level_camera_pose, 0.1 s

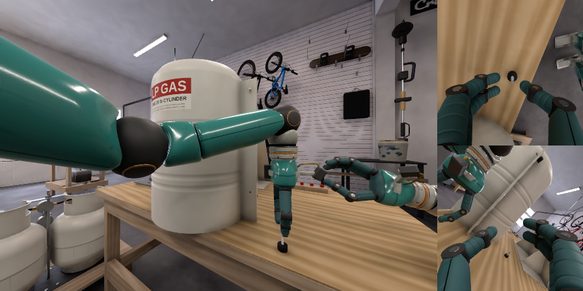R 313 79 407, -87 -21 44, 44 -72 53, 40, tips 0 -29 145, 12 28 147, -12 28 147. L 150 177 334, 2 100 1, -34 1 -94, 30, tips 0 24 145, 12 -23 146, -12 -23 146. Base. Head 1 0. Camera 857, 0 0 100, 100 0 0
R578520352413479544544428553040t500500500i500500500m500500500 L537544334502600501466501406030t500500500i500500500m500500500 B500500500 E500500

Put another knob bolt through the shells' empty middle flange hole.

L536548333502600501466501406024t500498500i500502500m500501500
